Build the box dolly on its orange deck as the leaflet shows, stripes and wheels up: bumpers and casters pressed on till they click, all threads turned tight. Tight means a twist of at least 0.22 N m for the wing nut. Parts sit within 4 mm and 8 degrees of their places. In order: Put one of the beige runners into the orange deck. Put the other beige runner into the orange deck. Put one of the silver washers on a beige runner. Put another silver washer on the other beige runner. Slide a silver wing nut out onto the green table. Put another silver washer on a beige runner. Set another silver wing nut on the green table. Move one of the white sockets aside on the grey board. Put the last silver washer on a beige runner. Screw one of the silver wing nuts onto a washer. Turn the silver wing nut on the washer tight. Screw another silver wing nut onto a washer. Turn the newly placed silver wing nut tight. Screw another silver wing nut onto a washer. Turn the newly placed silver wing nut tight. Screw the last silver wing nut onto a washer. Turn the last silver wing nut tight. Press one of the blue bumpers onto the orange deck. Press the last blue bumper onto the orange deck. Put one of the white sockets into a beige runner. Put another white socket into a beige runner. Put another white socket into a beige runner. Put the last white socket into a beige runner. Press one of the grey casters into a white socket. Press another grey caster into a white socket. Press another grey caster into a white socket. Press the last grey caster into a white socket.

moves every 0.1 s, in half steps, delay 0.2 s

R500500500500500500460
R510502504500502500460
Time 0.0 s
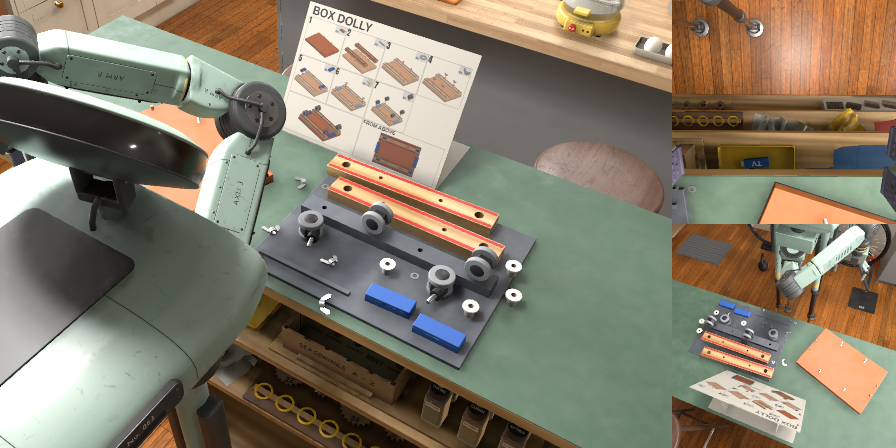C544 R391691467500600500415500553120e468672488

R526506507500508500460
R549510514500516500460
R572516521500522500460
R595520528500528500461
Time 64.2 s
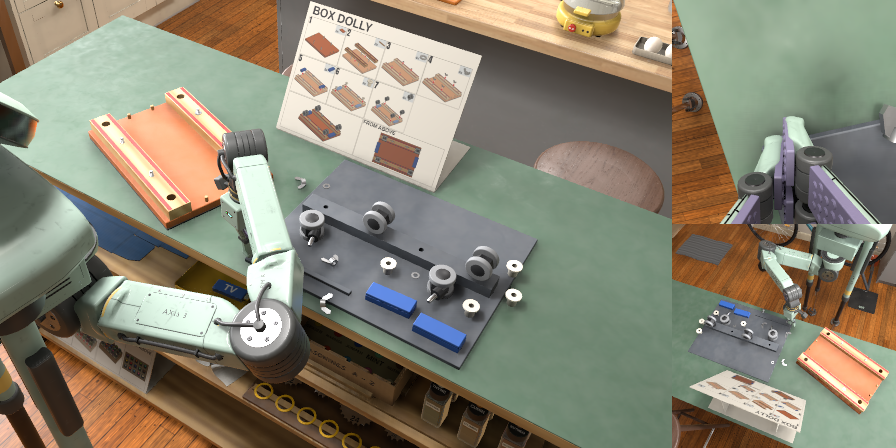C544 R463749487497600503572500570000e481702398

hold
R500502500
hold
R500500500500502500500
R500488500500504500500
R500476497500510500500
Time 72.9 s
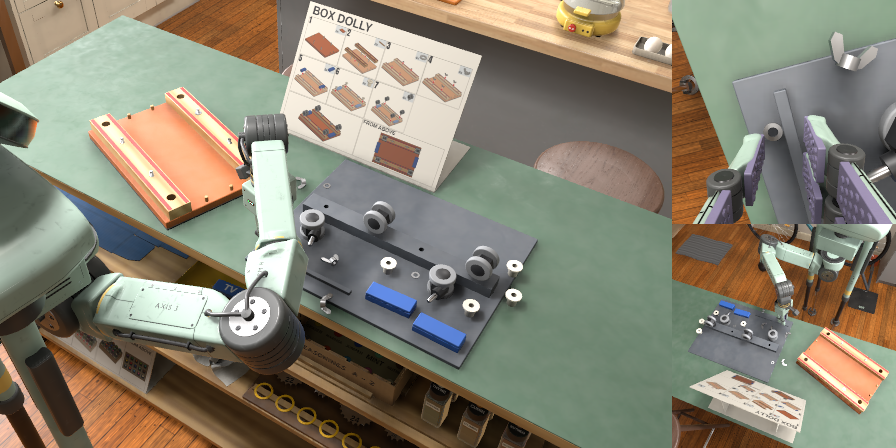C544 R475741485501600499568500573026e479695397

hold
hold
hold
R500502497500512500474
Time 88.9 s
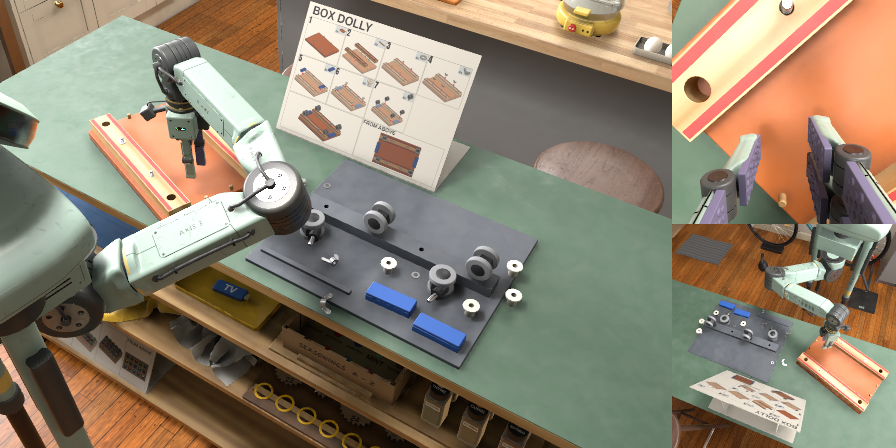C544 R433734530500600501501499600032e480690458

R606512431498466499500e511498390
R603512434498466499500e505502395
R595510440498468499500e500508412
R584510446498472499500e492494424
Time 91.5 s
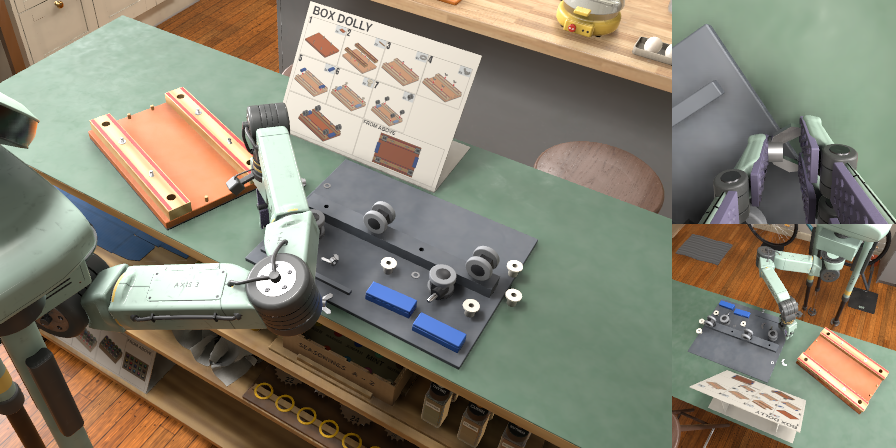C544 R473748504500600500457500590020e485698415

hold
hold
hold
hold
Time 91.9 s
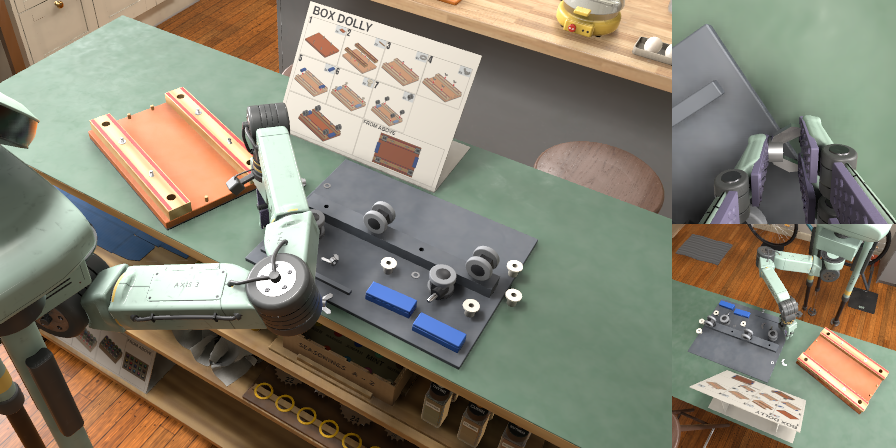C544 R473748504500600500457500590020e485698415

R497488503
R492476509
R476482527
R460496545
R455512554
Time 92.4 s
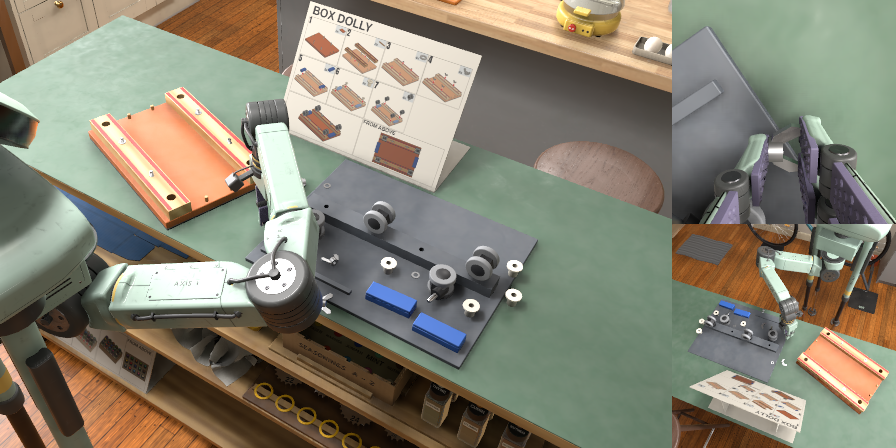C544 R473746504500600500457500590020e485696416

R457520552
R470524535
R487520515503500500514
R497512503
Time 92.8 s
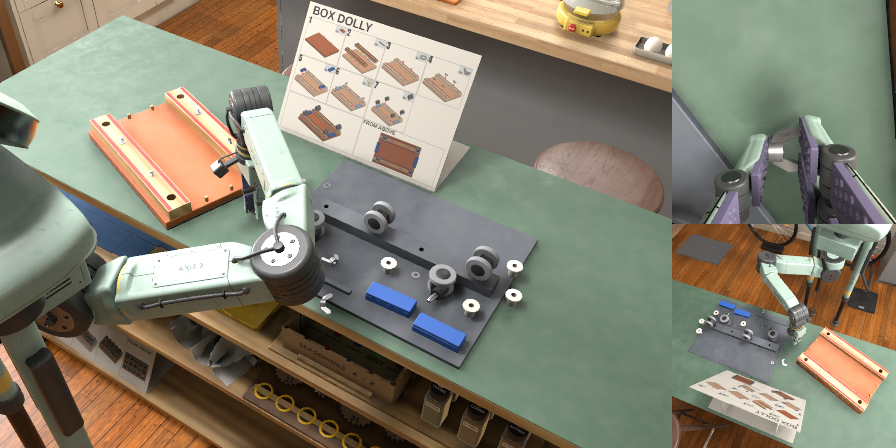C544 R464747515500600499457501590020e486695428

R500504500500500500500
hold
hold
hold
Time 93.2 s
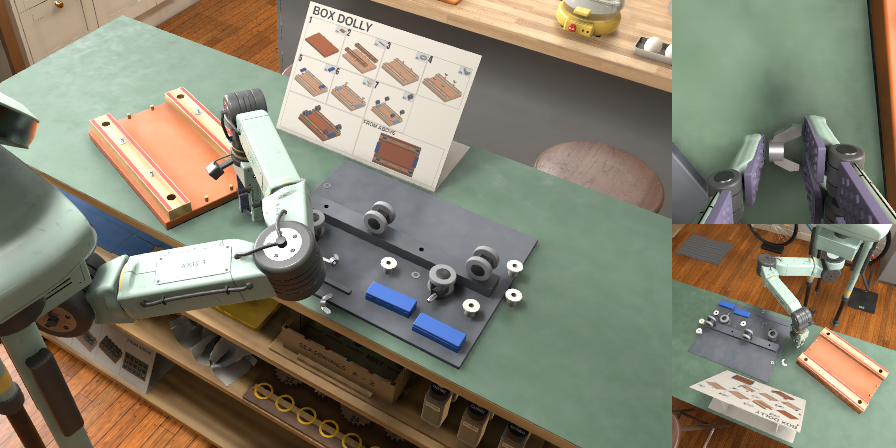C544 R462750517500600500457500590030e486696430

hold
hold
R500486500
R503470503500500500467
R515452508
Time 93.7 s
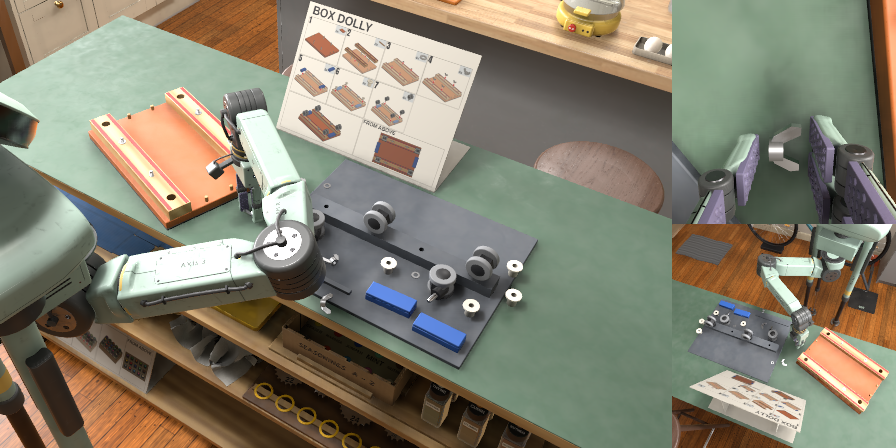C544 R462750517500600500457500590034e486696430

R531440516
R559448530
R579470543500502500500
R597488553
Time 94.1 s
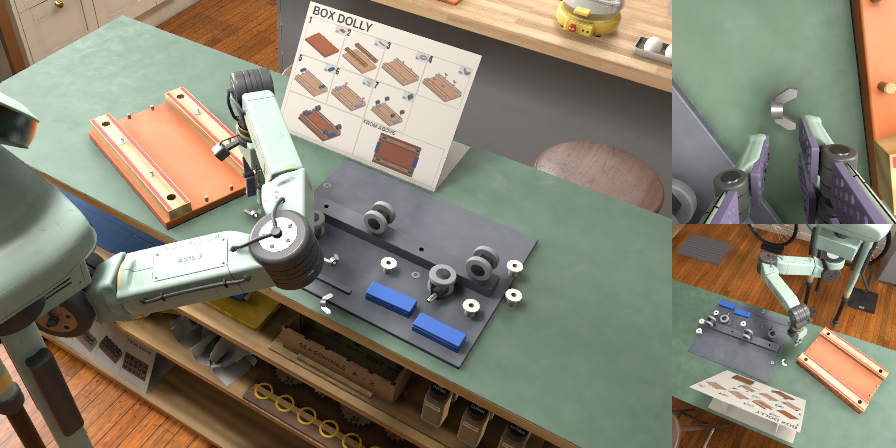C544 R467739520500600500457500590016e485692432

R603502556500502500500
R604510554
R606512556501502498500
R597520550
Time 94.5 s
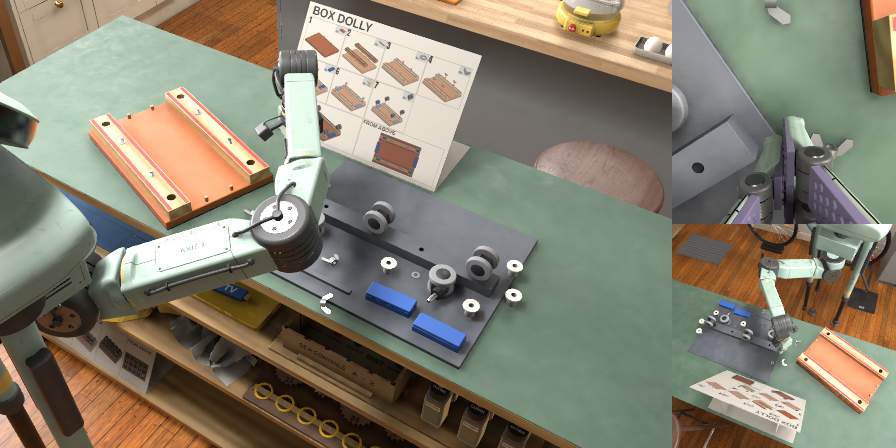C544 R488737531499600500458500591000e485692441

R579530540501502496500
R553534528
R525530514
R507520504
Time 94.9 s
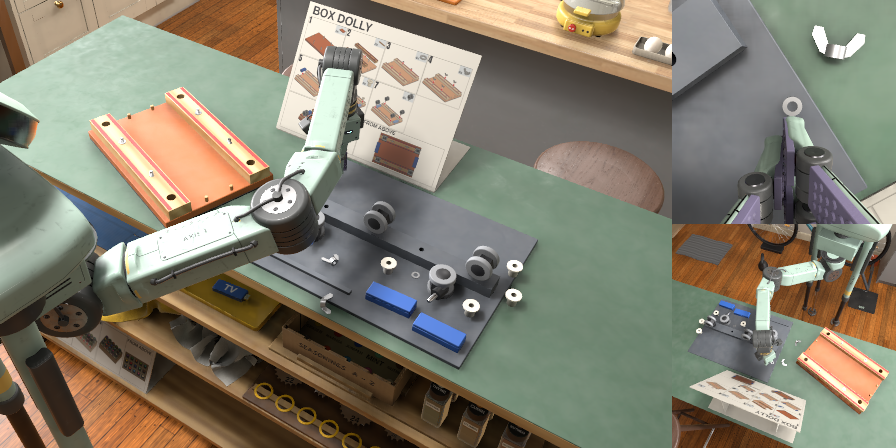C544 R507741540499600500460500591000e483696454

hold
hold
hold
R499512502
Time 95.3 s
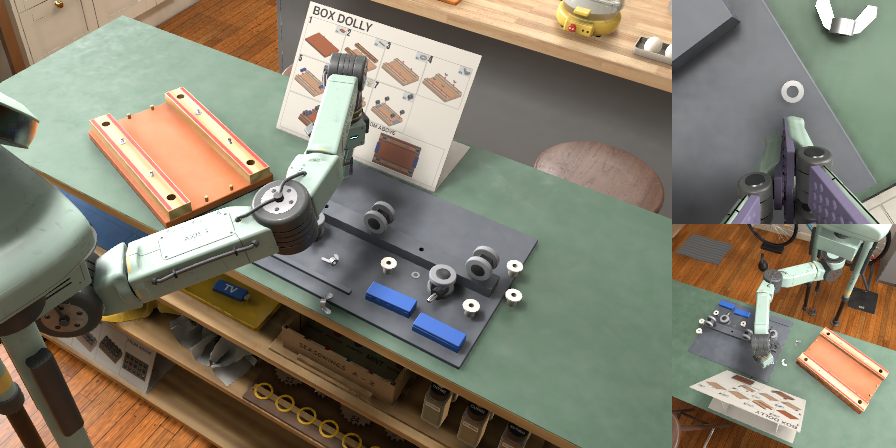C544 R509745541500600500460500591000e483698456

R499522502
R498524499
R497520497
R488512495
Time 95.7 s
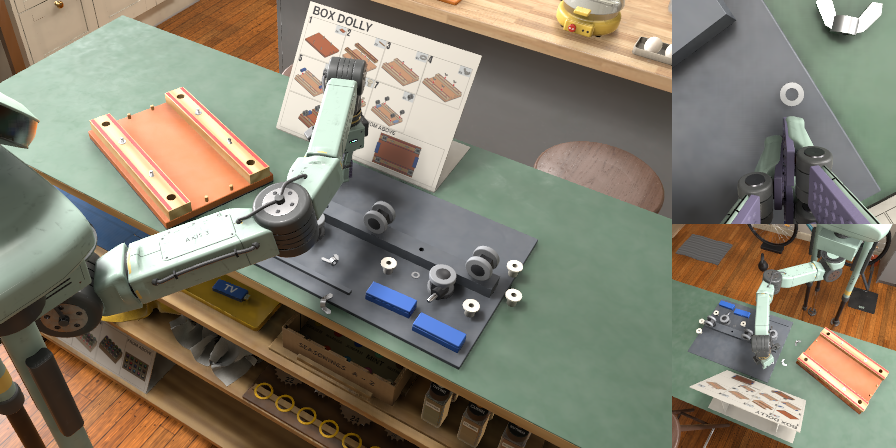C544 R508747541500600500460500591000e484699455

R483504493
R477502490
R478502489
R487502494
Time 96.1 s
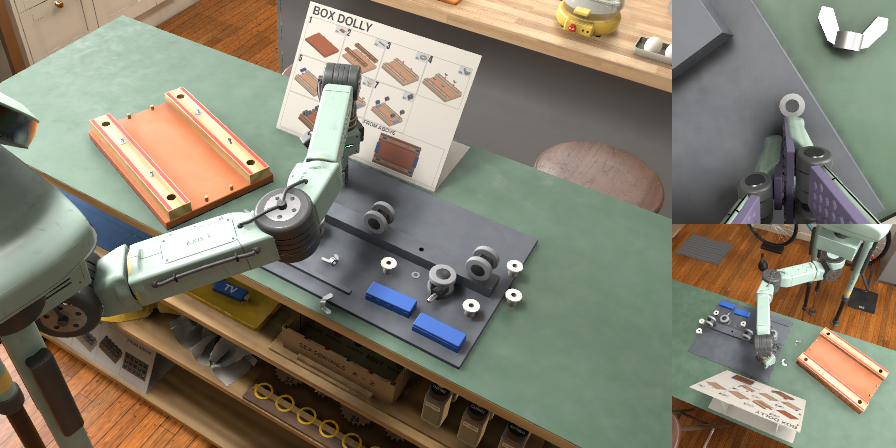C544 R506749540500600500460500592000e484700453

R494502498
hold
hold
R500492500499508502500
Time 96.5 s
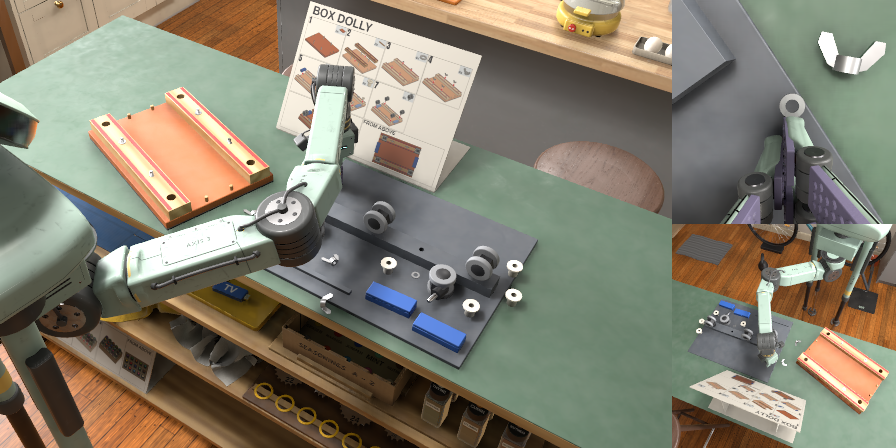C544 R503749539500600500460500591000e485700451

R496482499499520502500
R493478496500544500500
R490482494501568498500
R487486491500586500500
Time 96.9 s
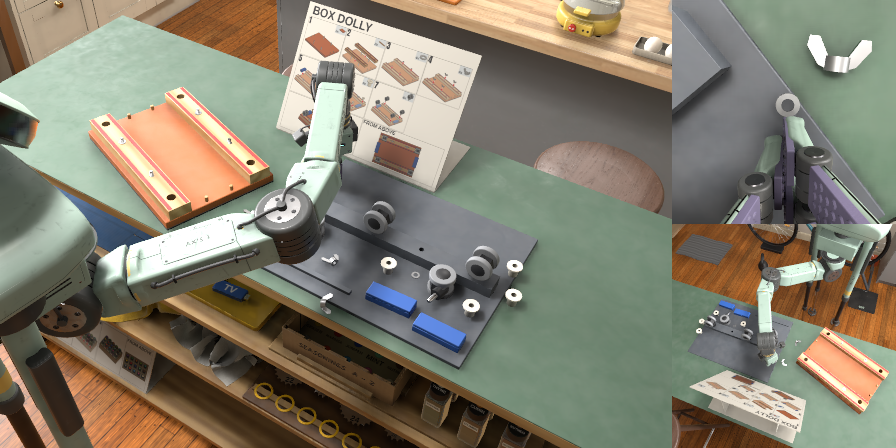C544 R502747539500600500470500595000e485699451

R482488490500596500500
R482488490500602500500
R482488490500604500500
R482488490500604503500
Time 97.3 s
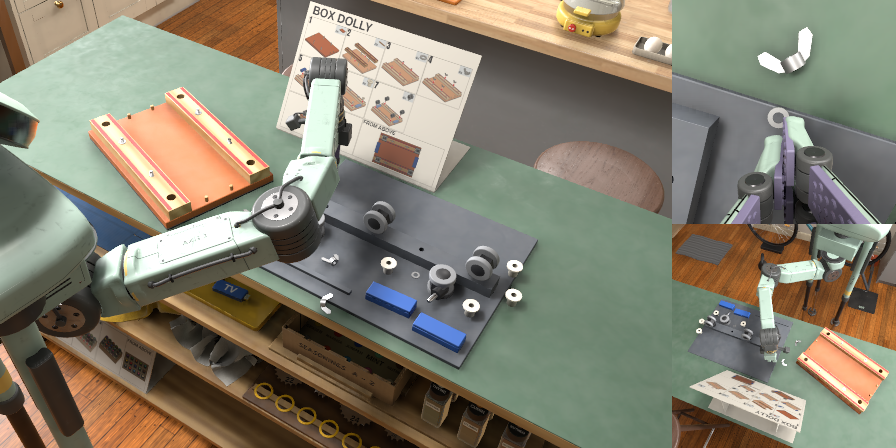C544 R499744537501600500535500594000e484695449

R482488490500604503500
R482488490500602500500
R482488490500604500500
R482488490500604500500
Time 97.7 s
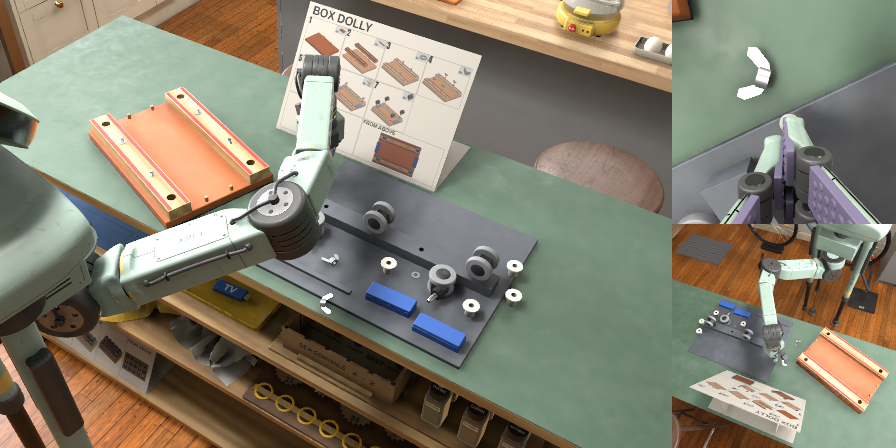C544 R495741534500600500590500543000e484690446

R484490491499598502500
R485500492499582502500e502502491
R490510494500566500500
R494524495500542500500
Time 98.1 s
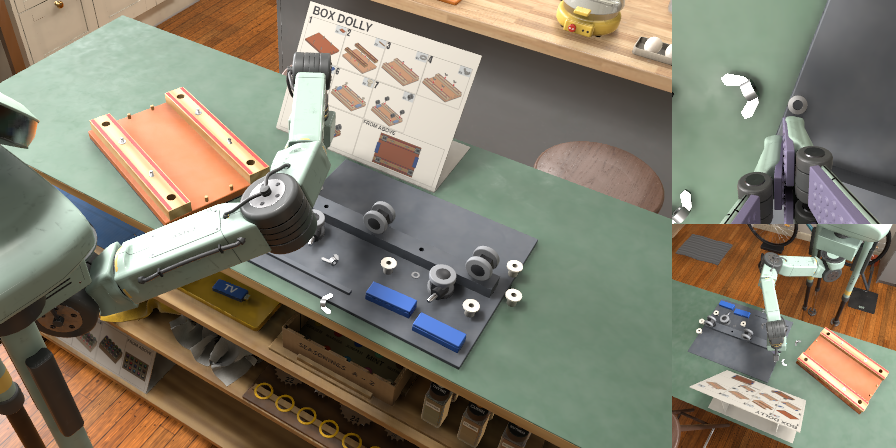C544 R492739532500600500596500471000e482684443

R497528497500520500500
R498520499
hold
R500500500
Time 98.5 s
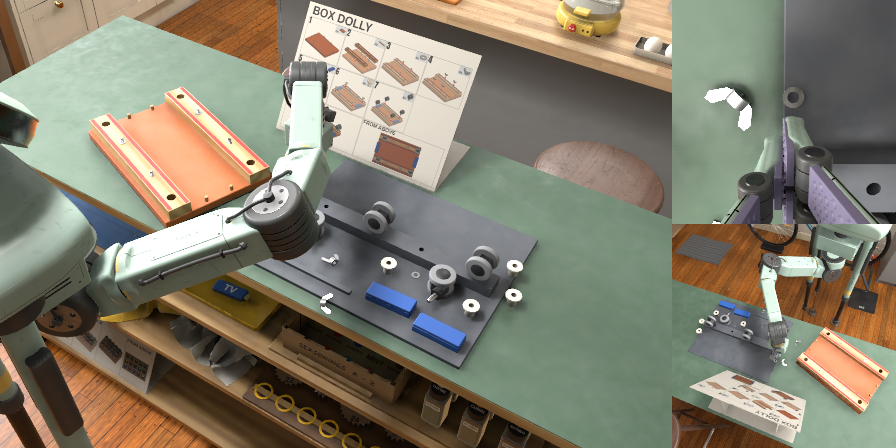C544 R490744531500600500584500446000e483686442

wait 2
R508504512
R516508524503500500500
R522512535504500498500
R525512541
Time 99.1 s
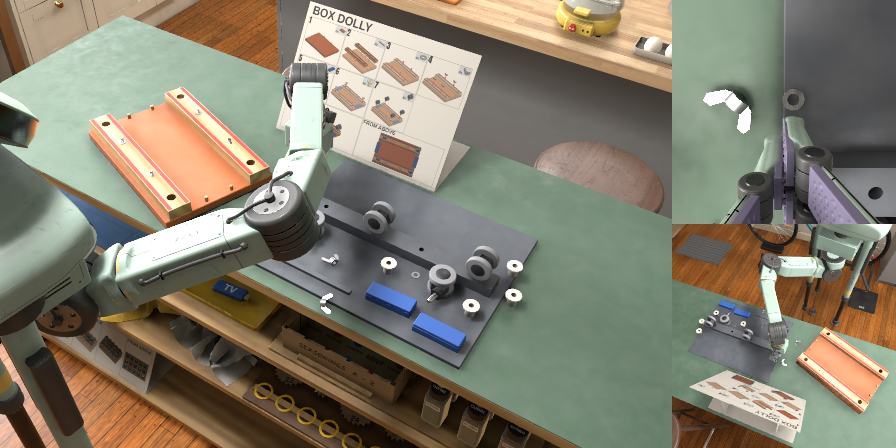C544 R491744532500600500584500446000e483687443

R528512544503500497500
R525514541505500497500
R519514527
R508512512
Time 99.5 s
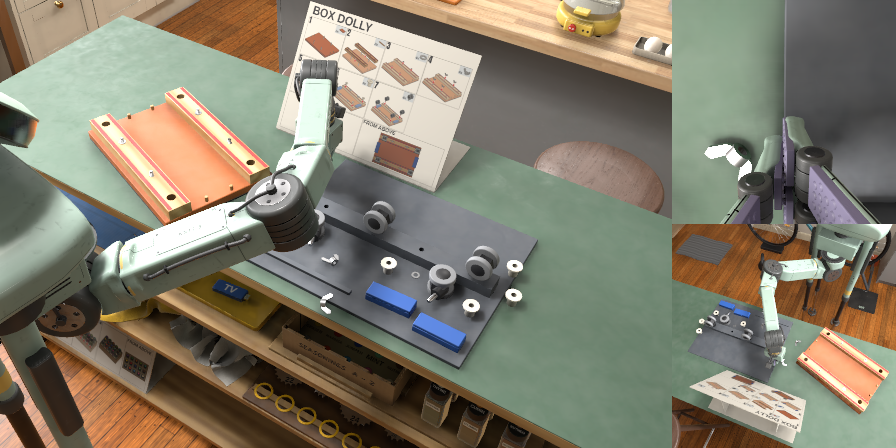C544 R496747541501600502584500446000e483690451

R495508496
R489504482
R484504473
R481504467
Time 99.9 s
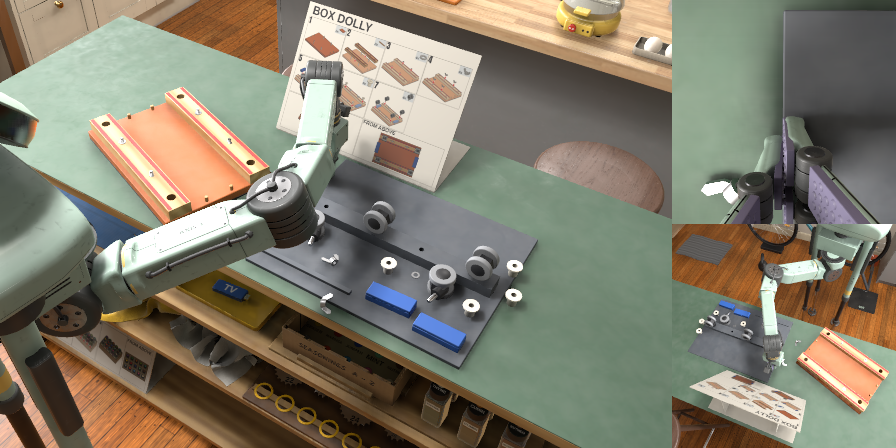C544 R499749544502600504584500446000e483691453

R479504466
R481504467
R482504469
R481504467
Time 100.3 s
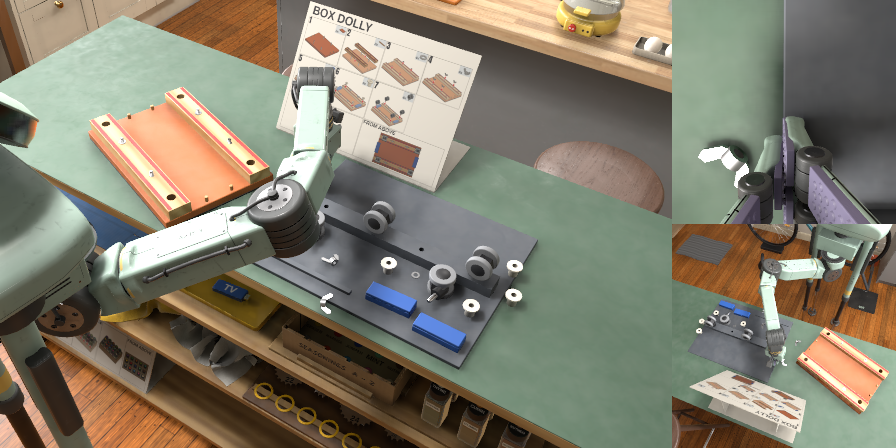C544 R495749538502600504584500446000e484690446

R480504469
R480504469
R481504467
R481504467
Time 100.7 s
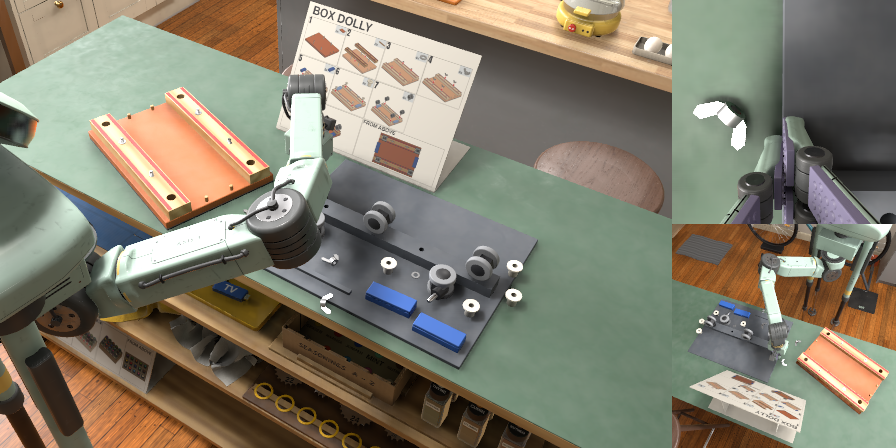C544 R491749532502600504584500446000e484688439

R483504471
R484504476
hold
R497504495
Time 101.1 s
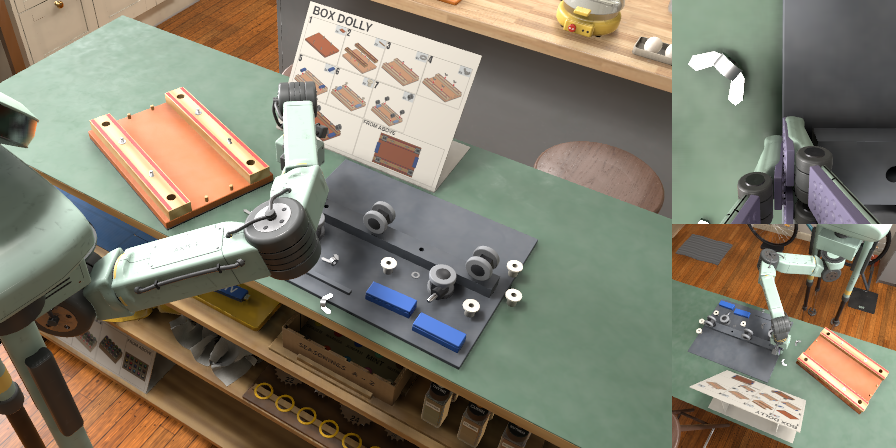C544 R487749525502600504584500446000e484687432

hold
hold
hold
hold
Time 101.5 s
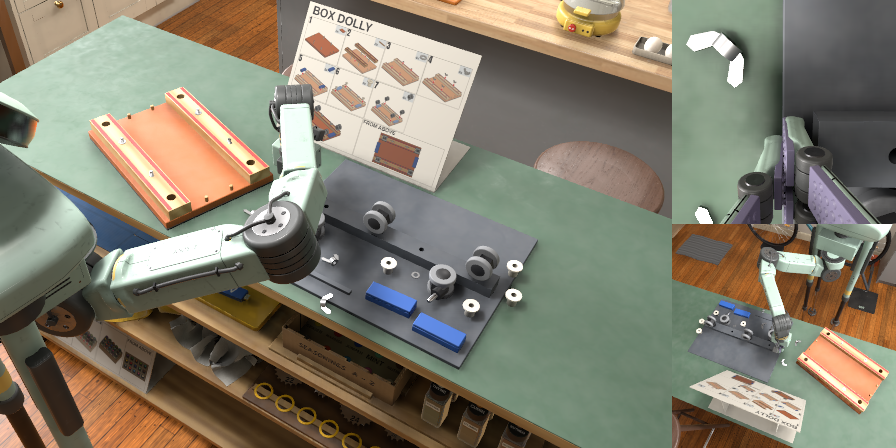C544 R485749523502600504584500446000e484687431

R498488499
R497470495500496500500
R492452479499488502500e498494485
R483450461496480502500e504512471
R478474446496472502500e504520459
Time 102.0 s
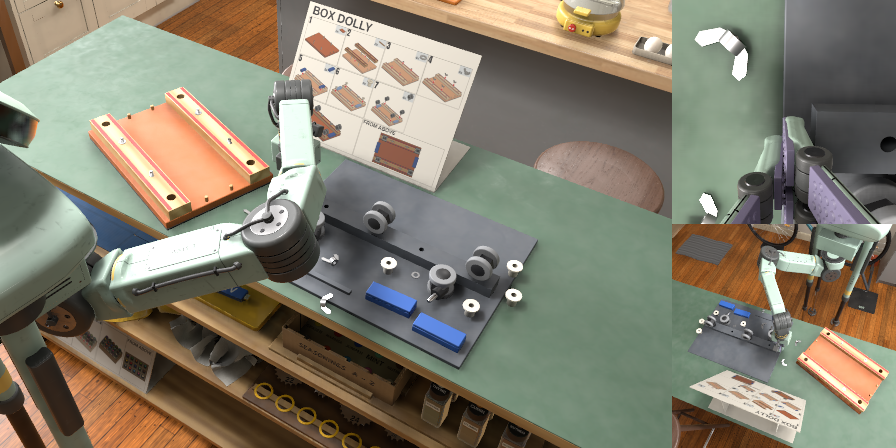C544 R485746523502600504585500447000e483685430

R474504442496470502500e503518454
R480522459496478502500
R492528482
R498520496
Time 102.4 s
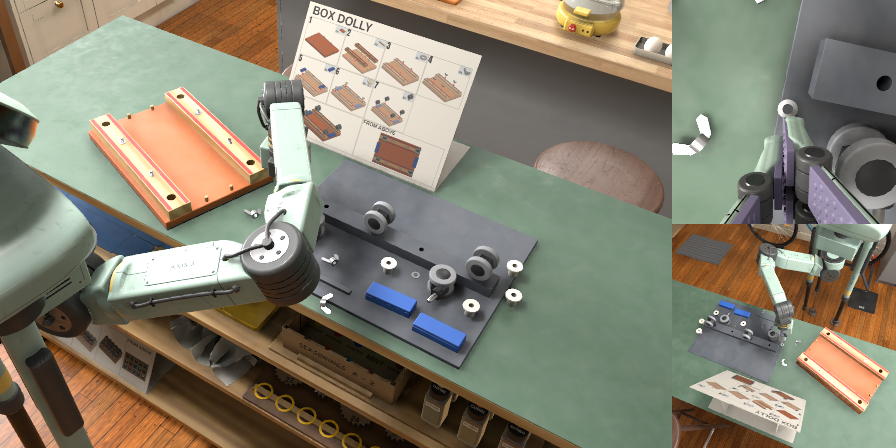C544 R480741511500600501594500466000e484688422

R498508499499498502500
hold
hold
hold
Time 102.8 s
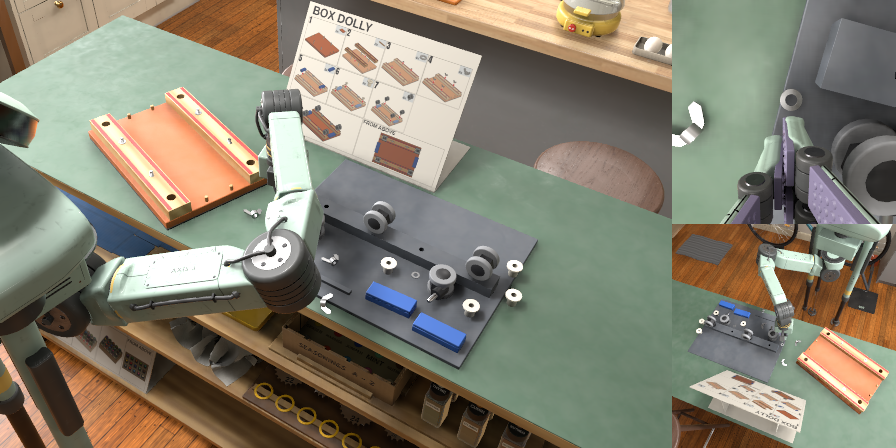C544 R479745510500600500595500469000e484690420

R504502514
R509506526501500498500
R513510540504500498500
R514512547
R516512549504502498500
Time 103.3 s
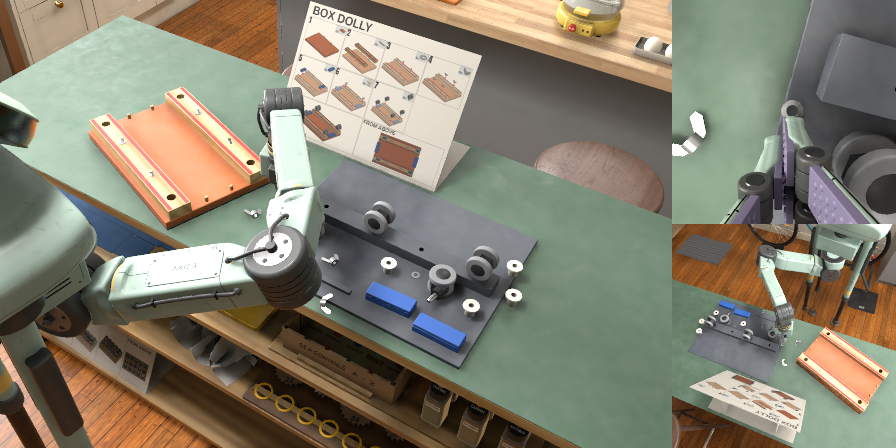C544 R480745513500600500595500469000e485691422

R514512544504502498500
R510512530504500498500
R505512515
R498508496
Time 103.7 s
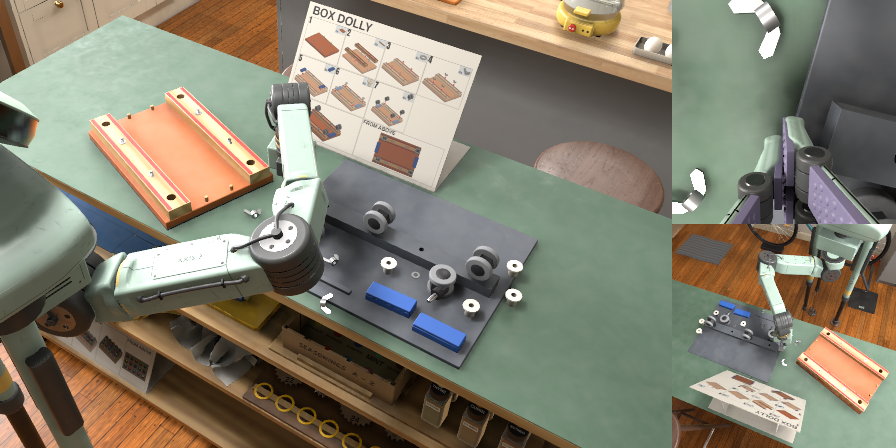C544 R483748523501600503595500468000e486693431

R493502481
R491502471
R491502468
R491502468
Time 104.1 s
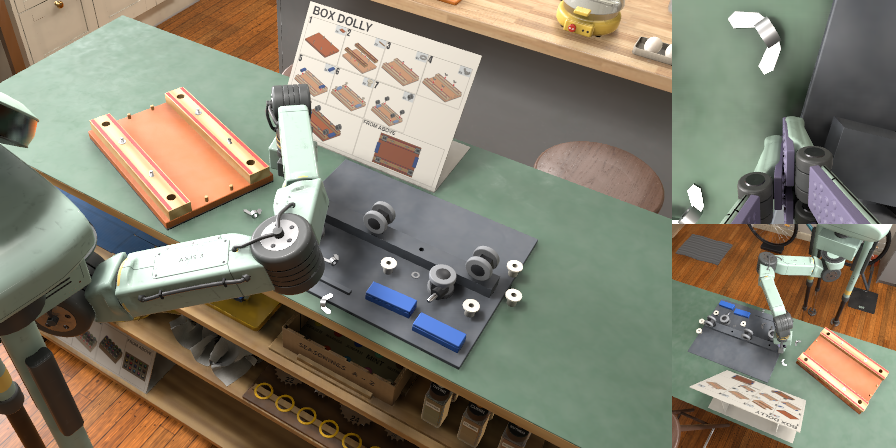C544 R483749523501600504595500468000e486693430

R488502468
R489502467
R491502468
R491502468
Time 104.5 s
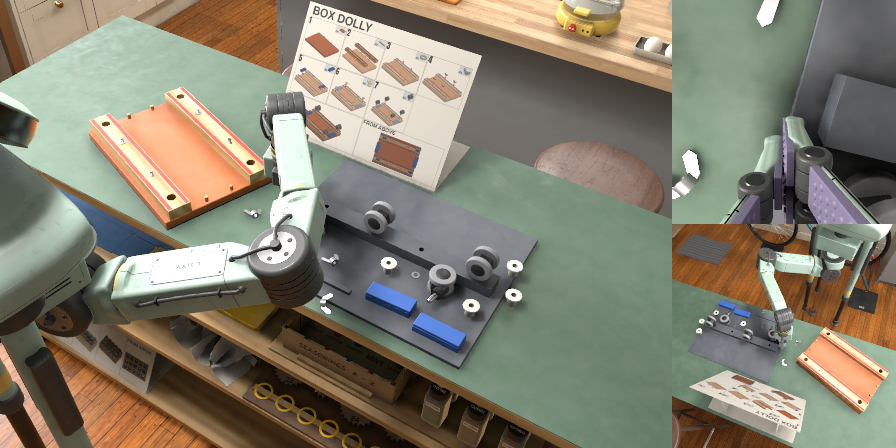C544 R481749516501600504595500468000e485693423

R490502470
R488502468
R491502468
R491502468
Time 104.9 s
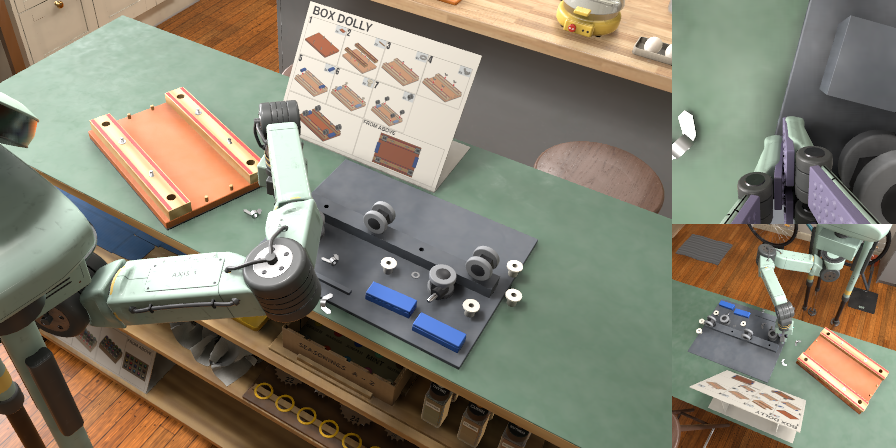C544 R479749509501600504595500468000e484693417

R490502470
R491502471
R494502476
R495502488
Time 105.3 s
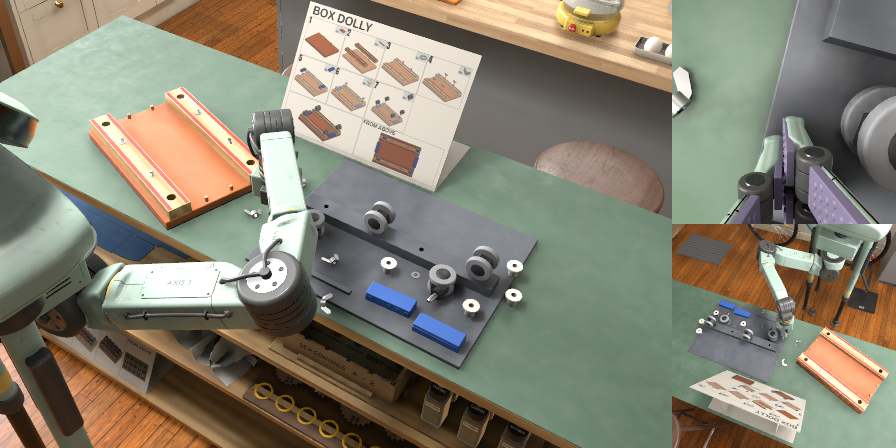C544 R476749502502600504595500468000e483692410

R498502496
hold
hold
hold
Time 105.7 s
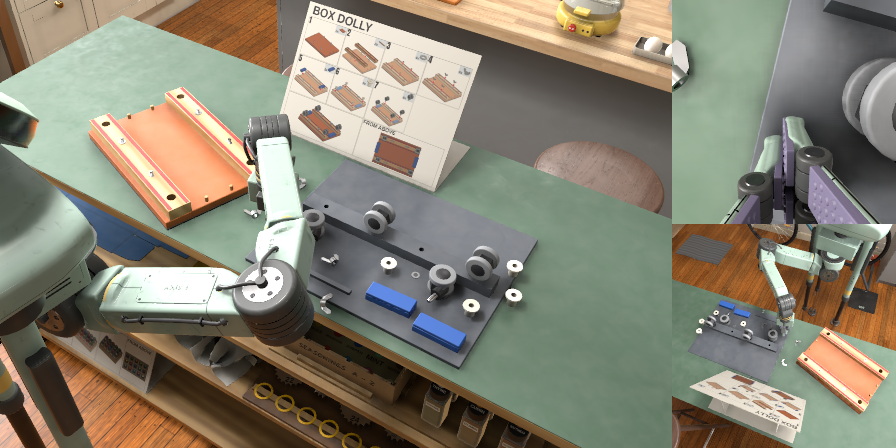C544 R475749499501600504595500468000e482692407

R500494500500494500500
R500484500500482500500
R503484500500460500500
R504490501498440499500
R504494501498422499500
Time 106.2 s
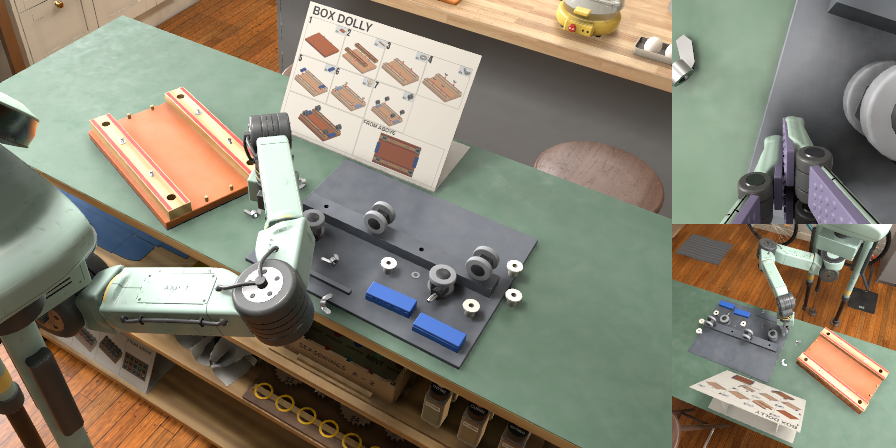C544 R475748499501600504597500474000e482692407

R504496498498408499500
R504498498498406499500
R506498500498402499500
R506500500497402500500
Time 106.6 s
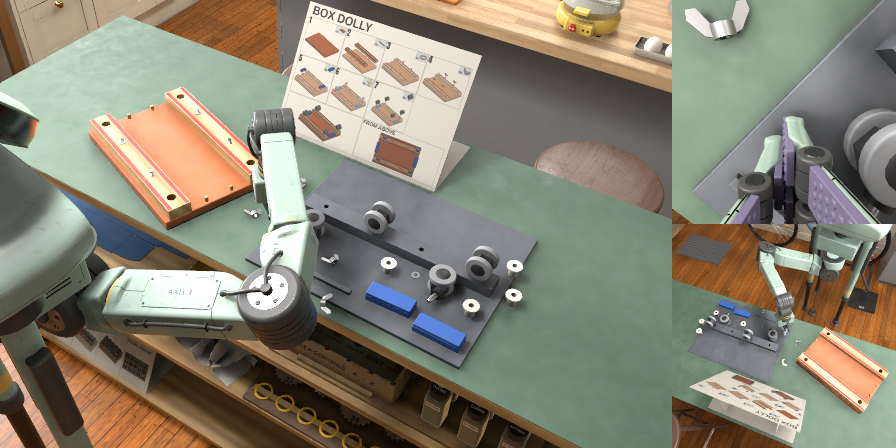C544 R476746499499600503596500529000e483697408

R506498500498404499500e500496506
R506498500500404497500
R505496497500402497500e497486500
R507498498498402499500e497484500
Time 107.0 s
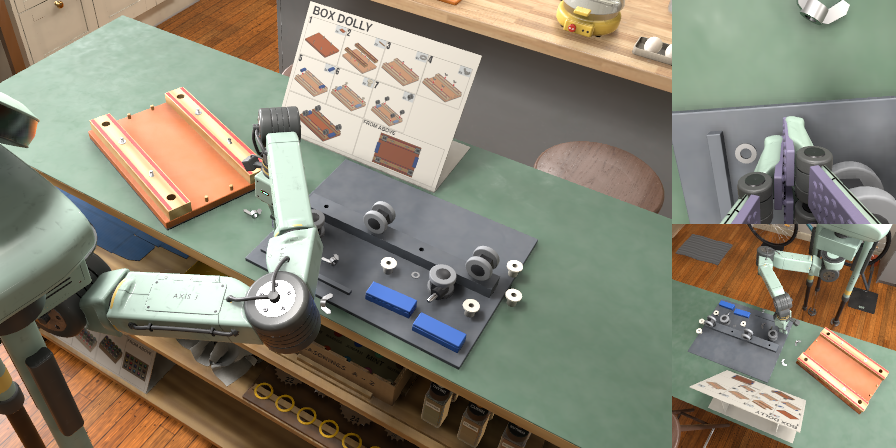C544 R477746499498600501553500585000e485700409

R507498498498404499500
R504498498501404498500e498496499
R506498500501406498500e497490497
R504498498501410498500
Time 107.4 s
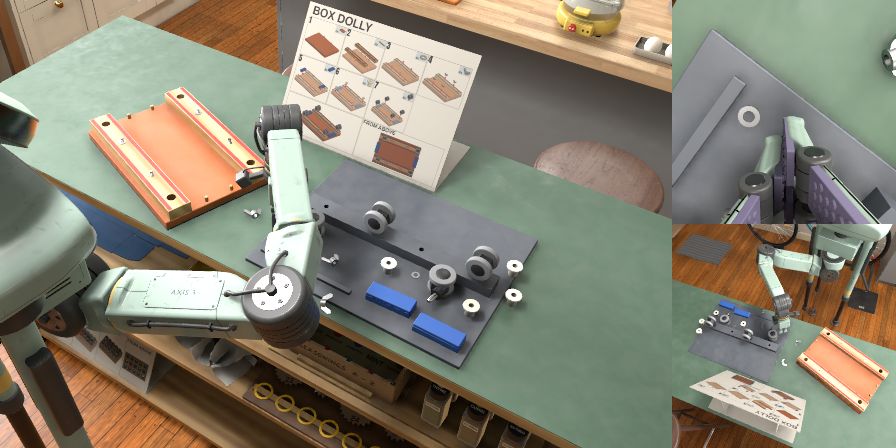C544 R479745498499600499482500598000e485699410

R503500500500420500500
R503500500500442500500
R503498500501464498500
R502500501501482498500
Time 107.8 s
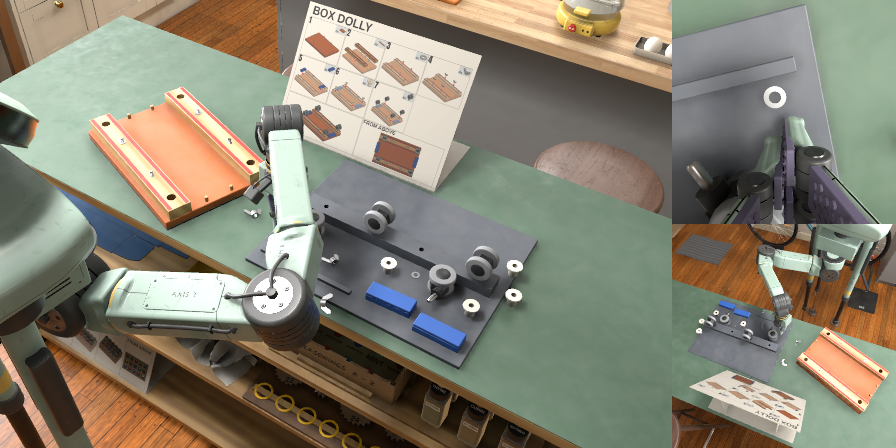C544 R480745498499600500426500567000e485700410

R500500500
hold
hold
R501512498
